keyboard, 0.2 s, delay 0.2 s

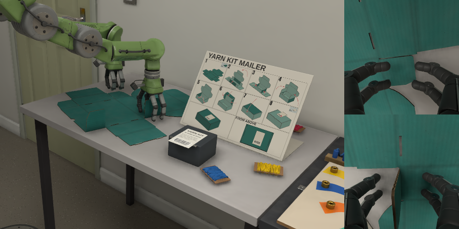R -54 623 1451, 0 100 0, -58 0 82, 80, tips 18 -48 147, 18 48 146, -18 48 146, -18 -48 146. L -226 618 1683, 6 99 -13, -40 14 90, 41, tips 19 30 132, 18 -27 129, -18 -27 129, -18 27 129. Base. Camera 642, 2 40 92, 100 -5 0

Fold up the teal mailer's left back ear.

R> a1 f3 x1 L> a1 w2 z6
